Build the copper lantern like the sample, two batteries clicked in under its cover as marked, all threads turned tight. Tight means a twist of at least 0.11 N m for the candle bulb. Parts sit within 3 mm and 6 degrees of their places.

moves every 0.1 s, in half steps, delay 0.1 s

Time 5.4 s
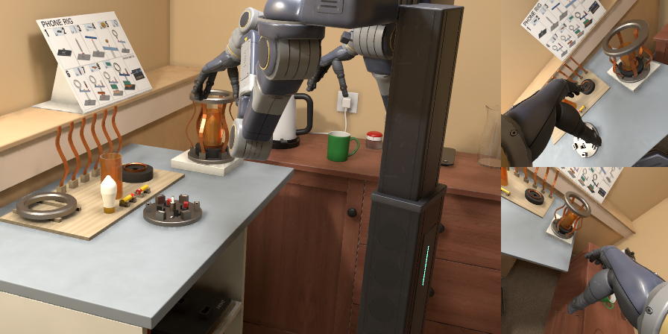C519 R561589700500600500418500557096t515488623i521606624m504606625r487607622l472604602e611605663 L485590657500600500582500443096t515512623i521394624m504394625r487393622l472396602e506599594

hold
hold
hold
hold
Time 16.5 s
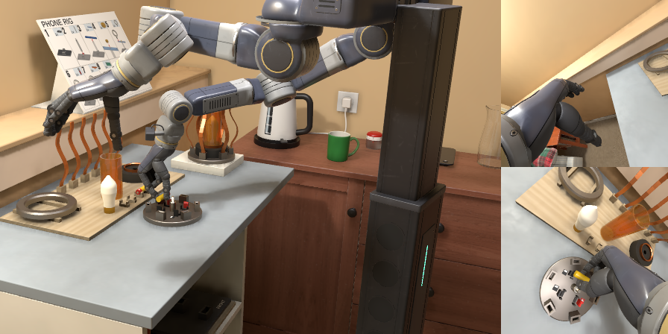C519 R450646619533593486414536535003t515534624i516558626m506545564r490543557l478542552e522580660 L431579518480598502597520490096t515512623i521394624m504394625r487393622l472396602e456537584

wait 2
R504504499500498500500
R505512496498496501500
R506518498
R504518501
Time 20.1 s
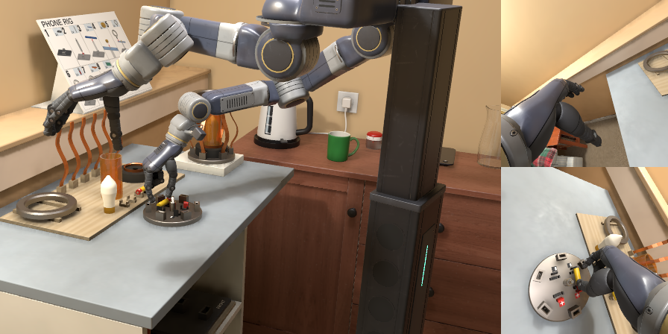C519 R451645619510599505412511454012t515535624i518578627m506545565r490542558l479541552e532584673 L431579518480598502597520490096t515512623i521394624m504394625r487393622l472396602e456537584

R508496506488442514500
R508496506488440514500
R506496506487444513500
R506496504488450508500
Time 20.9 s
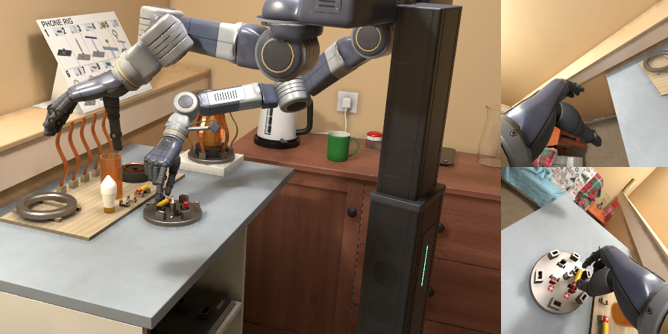C519 R452644620496599489463489408012t515535624i518578627m506545565r490542558l479541552e534586673 L431579518480598502597520490096t515512623i521394624m504394625r487393622l472396602e456537584

R503498501
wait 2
R502502508504500501500
R504506513508500499500
R505510509
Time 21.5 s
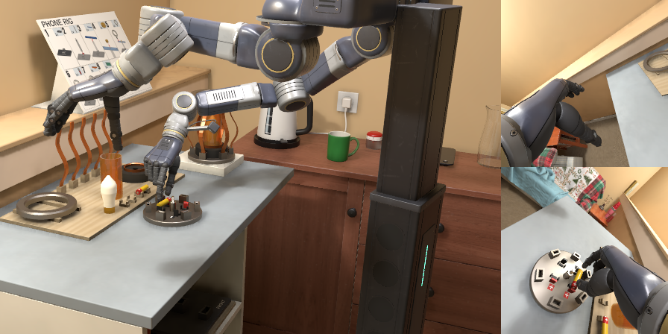C519 R452644621496600491464490407012t515535624i518578627m506545565r490542558l479541552e534586672 L431579518480598502597520490096t515512623i521394624m504394625r487393622l472396602e456537584

R503516503
R504522501
R504524501
R506524500i501499500
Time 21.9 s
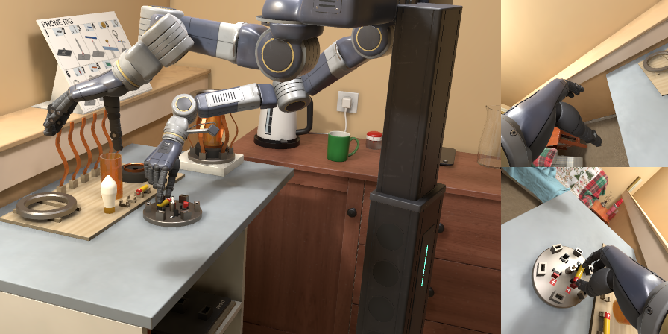C519 R452647623496600493464492407012t515535624i517579627m506545565r490542558l479541552e534586672 L431579518480598502597520490096t515512623i521394624m504394625r487393622l472396602e456537584

Ri501499500
hold
hold
R506516498i500499500
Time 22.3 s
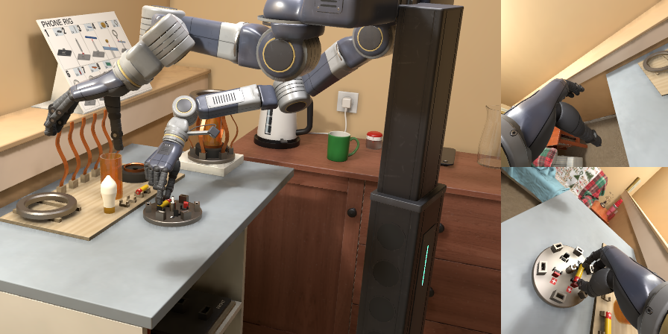C519 R452648623496600493464492407012t514536624i518580627m506545565r490542558l479541552e533587671 L431579518480598502597520490096t515512623i521394624m504394625r487393622l472396602e456537584

Re496496499
Rt501499500
hold
hold
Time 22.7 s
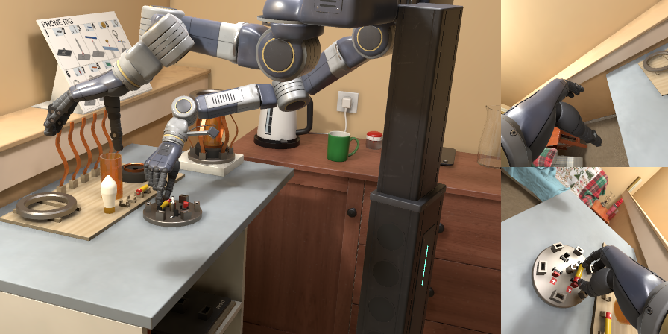C519 R452648623496600493464492407011t513536624i518580627m506545565r490542558l479541552e533586672 L431579518480598502597520490096t515512623i521394624m504394625r487393622l472396602e456537584

R506504498
R508494498i501500500
R506484498i501501500
R504474501
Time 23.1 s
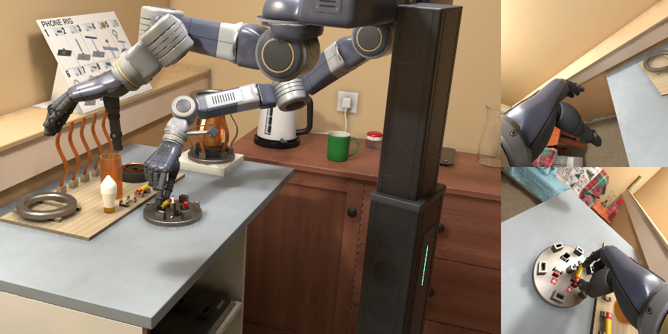C519 R452648623497600493464493407012t513536623i518580627m506545565r490542558l479541552e533586672 L430579518480598502597520490096t515512623i521394624m504394625r487393622l472396602e456537584

R504472501i501501500
R504478501
R502486499
hold
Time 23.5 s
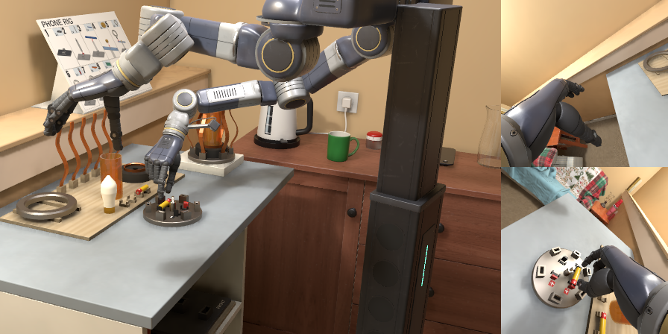C519 R453643622497600493464493407013t515535624i520581627m506545565r490542558l479541552e534585674 L431579518480598502597520490096t515512623i521394624m504394625r487393622l472396602e456537584

hold
hold
R504498501
hold
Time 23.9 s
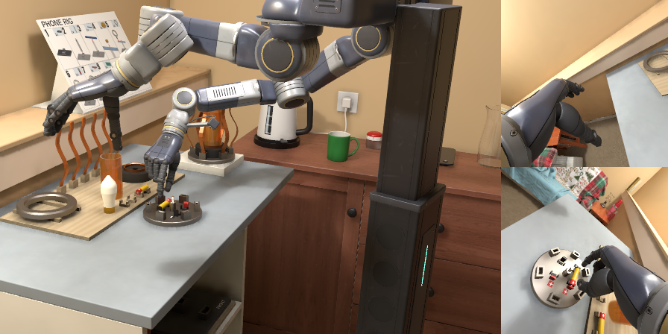C519 R452642622497600493464493407013t515535624i520581627m506545565r490542558l479541552e533584674 L430579518480598502597520490096t515512623i521394624m504394625r487393622l472396602e456537584

hold
hold
R500492506500516500500t500490501i495498499m500499509r500498508l500498507
R496486514500534500500i495494499
R494484521500546500500i496493499
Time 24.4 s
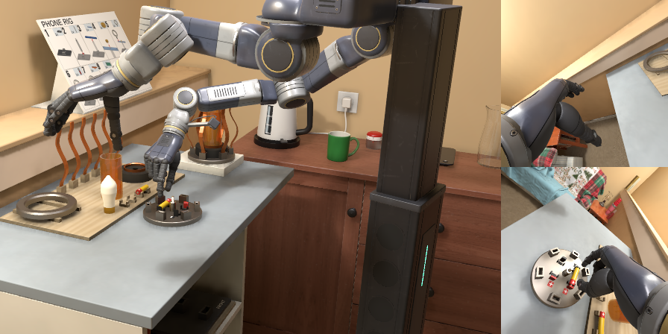C519 R452642623497600494459493409014t515534624i519581627m506544567r490542560l479541554e534585675 L430579518480598502597520490096t515512623i521394624m504394625r487393622l472396602e456537584

R493488525500556500500t501498500e530502528
R490494526500560500500t501505499i500496499m500500499
R483500526497558499500t501500500i500495500m499500500
R472504530497560499500t500502499i500496499
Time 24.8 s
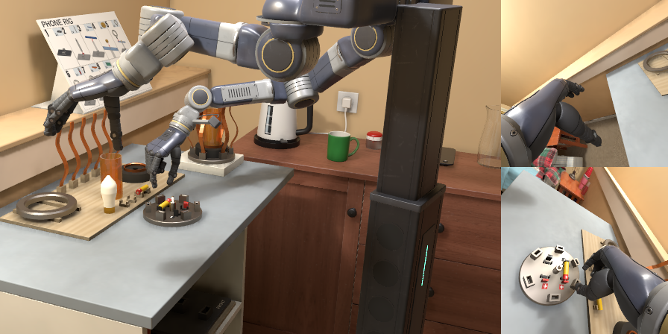C519 R449640628494600496427493432017t515527624i515574626m506544574r490540566l479539559e541586680 L431579518480598502597520490096t515512623i521394624m504394625r487393622l472396602e456537584

R462504533496564499500t500506498i501492498m500500499r500500498l500500499
R460502534496564501500t500499500i500498500m500500501r500500501l500500501
R464500533499564503500t500503500i500495500m500500499r500500499l500500499
R471500528501560504500t501507498i501492498m500500497r500500497l500500497
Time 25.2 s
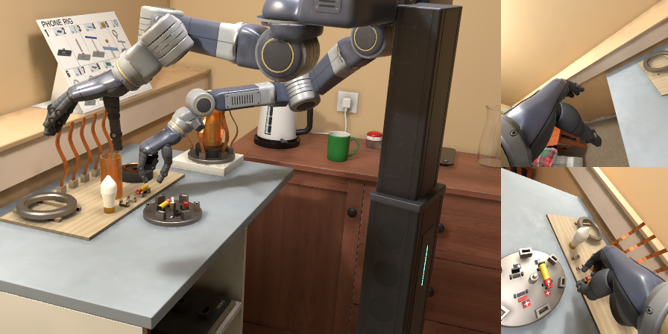C519 R441640635493600496404492473009t515531623i516567624m506544573r490540565l479539559e541588679 L431579518480598502597520490096t515512623i521394624m504394625r487393622l472396602e456537584

R480504523502554506500t500496501i500500501m500500501r500500501l501500500
R484512522504552505500i499503501r500500502l500500501e484512469
R484516522504550505500m500500502r500500502e476506466
R487514517504538505500m500500501l500500501
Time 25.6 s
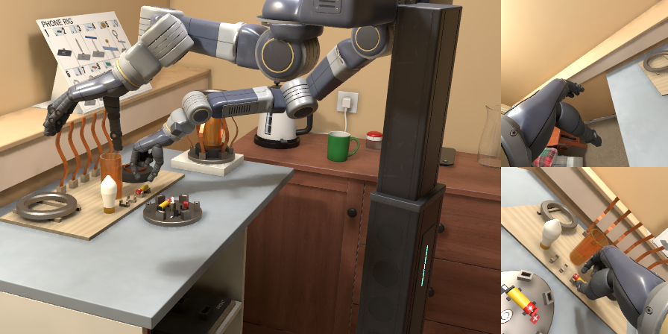C519 R435642641489599500402489515011t515529624i516566625m506543573r490540565l479539559e538591672 L431579518480598502597520490096t515512623i521394624m504394625r487393622l472396602e456537584

R495510510503526503500
R499504504
hold
hold
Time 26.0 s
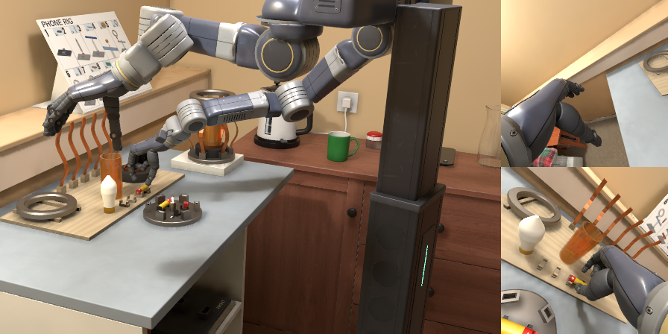C519 R433644644487599505407486535014t515526625i515568625m506543574r490540566l479539559e536592667 L430579518480598502597520490096t515512623i521394624m504394625r487393622l472396602e456537584

R503498501500500500500
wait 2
R502514499
R502530499500498500500
R502534499
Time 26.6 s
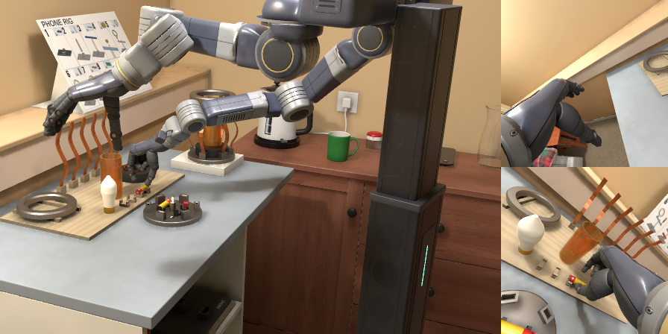C519 R433646644487599505407486535014t515526625i515568625m506543574r490540566l479539559e535592667 L431579518480598502597520490096t515512623i521394624m504394625r487393622l472396602e456537584

R502528499
R504516499
hold
hold
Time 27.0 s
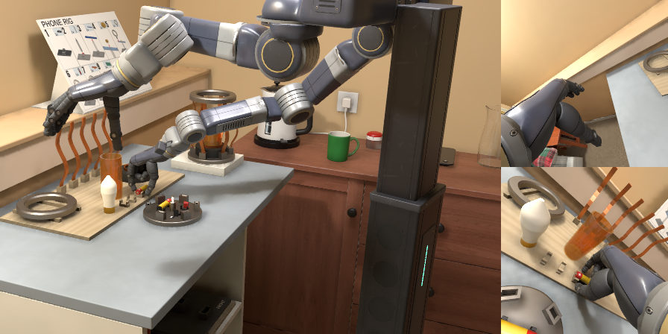C519 R432652644487599505407486534014t515526625i515568625m506543574r490540566l479539559e535593665 L431579518480598502597520490096t515512623i521394624m504394625r487393622l472396602e456537584

hold
R503498501t500506500i500496500
Ri500495500
Rt500506500i500495500
Rt500506500i500495500
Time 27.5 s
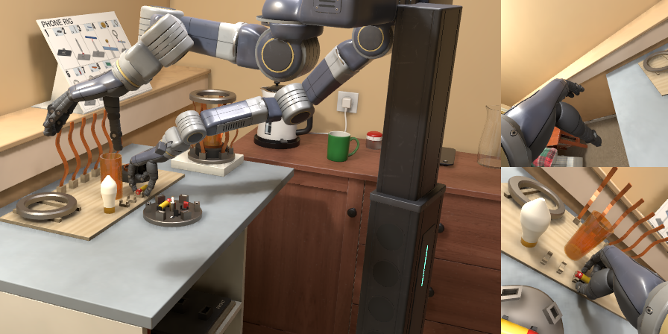C519 R433652644487599505407486534009t515530625i515565626m506543574r490540566l479539559e536593665 L431579518480598502597520490096t515512623i521394624m504394625r487393622l472396602e456537584

Rt500506500i500495500
Rt501506500i501494500
Rt501502500i501494500
Rt501507498i501494498m500500499
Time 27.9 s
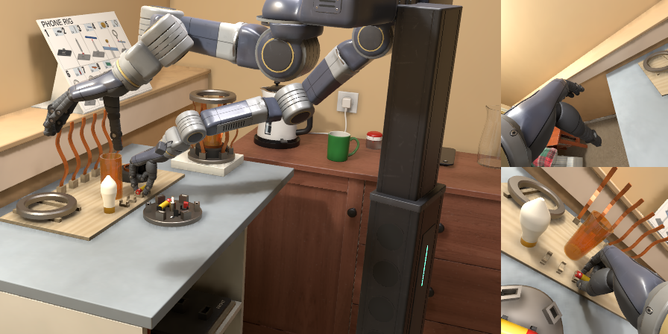C519 R433652644487599505407486534003t514534625i515560626m506543574r490540566l479539559e536593665 L431579518480598502597520490096t515512623i521394624m504394625r487393622l472396602e456537584

Rt502512496i502490496m500500497r500500497l500500498
Rt501511496i501492496l501500497
Rt501508498i501494498m500500497r500500497
Rt501507498m500500497r500500497l501501498
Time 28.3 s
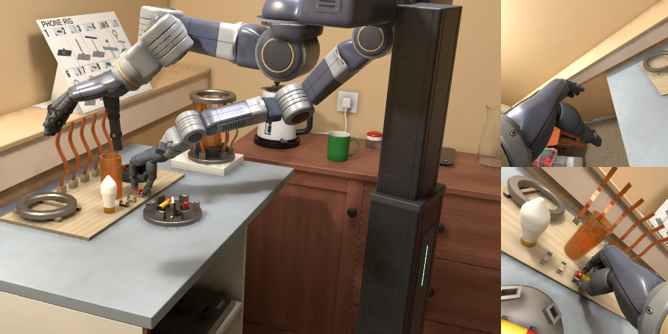C519 R433652644487599505407486534001t515536625i516559626m506543572r490540564l479539558e536593665 L431579518480598502597520490096t515512623i521394624m504394625r487393622l472396602e456537584

R502496499i501493498m500500497r500500497l500500498
R502488499m500500497r500500497l500500498
R502478499m500500497r500501498l500500498
R503474501t501508498i501492498m500500497r500501498l500501498
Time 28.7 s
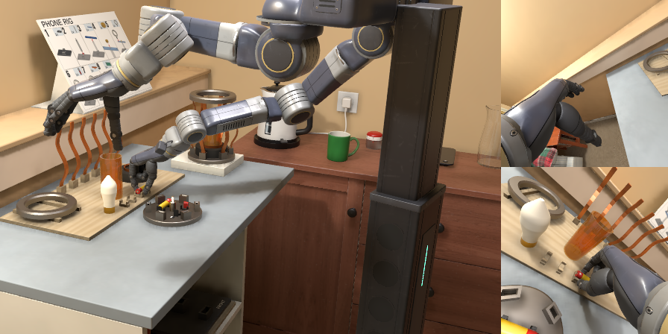C519 R433651644487599505407486534001t514535625i516560626m506544569r490540560l479540555e536593665 L431579518480598502597520490096t515512623i521394624m504394625r487393622l472396602e456537584

R504478501t501507498i501493498m500500497
R504488501t501507498m500501498r499501499l500501499
hold
hold
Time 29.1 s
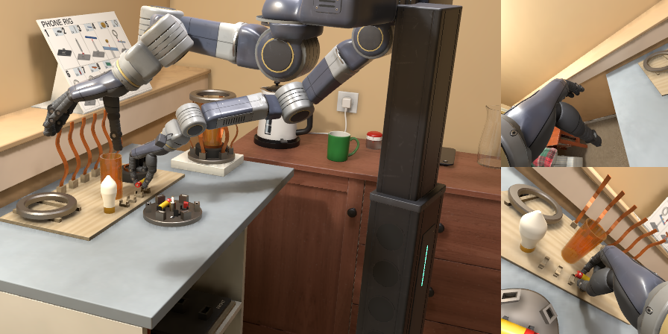C519 R433647643487599505407486534001t514535625i516559626m506544565r490541558l479541553e536592666 L431579518480598502597520490096t515512623i521394624m504394625r487393622l472396602e456537584

hold
R509490495500484500500e506494517
R517482488501466496500e512490532
R526476483500450494500e515486539
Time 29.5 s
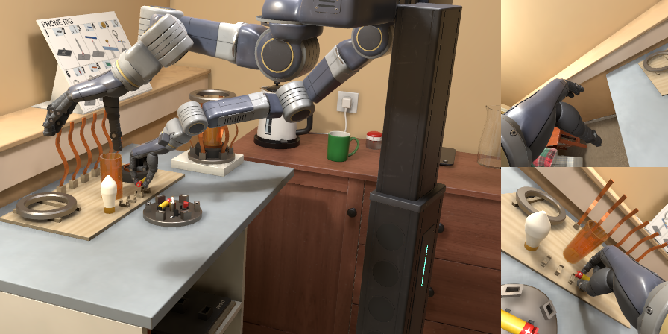C519 R434646643488599504404487526002t514535625i516559626m506545565r490542558l478541553e536592668 L430579518480598502597520490096t515512623i521394624m504394625r487393622l472396602e456537584

R529474478501438491500e514478544
R530474476501434491500t501509497i501492497r500501499e505470541
R531476473501434491500t502510497i502490497m500500499l500500499e498466534
R531480473504434492500t502511496i502489496r500501498e493468525
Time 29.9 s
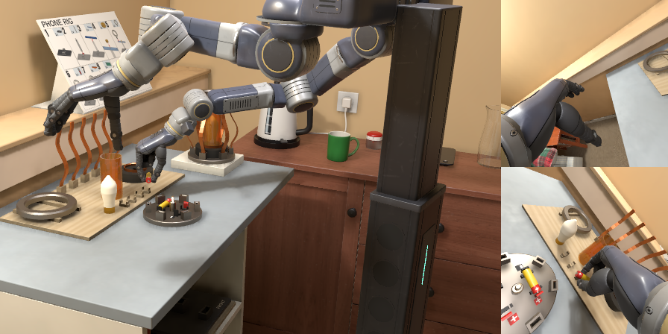C519 R440641638493600501402493480002t514536625i516559625m506545565r490542558l478541553e539588677 L431579518480598502597520490096t515512623i521394624m504394625r487393622l472396602e456537584

R531486473506434492500t502513496i502488496m500500498l500501499
R530490476506434492500t502514495i502486495l500501499
R530494476508434491500i502486495
R528496476510434491500
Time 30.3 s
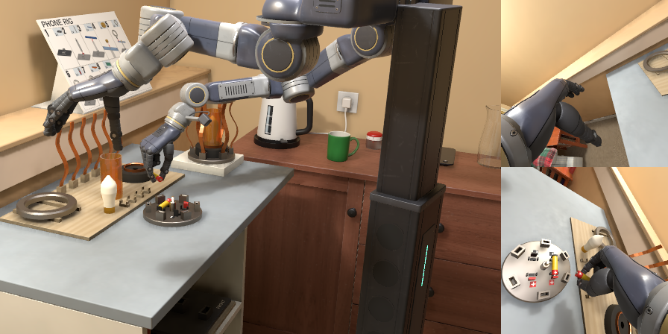C519 R446638632498600504424501435001t515536624i516559625m506545563r490543556l478542551e537582680 L431579518480598502597520490096t515512623i521394624m504394625r487393622l472396602e456537584

R527496479511434488500t501512496i502488496
R524496484513434489500t501507498i501492498
R522496484514434491500t501506498i501493498m500500501e454468469
R524500484515436493500r500500501l501499501e458470467
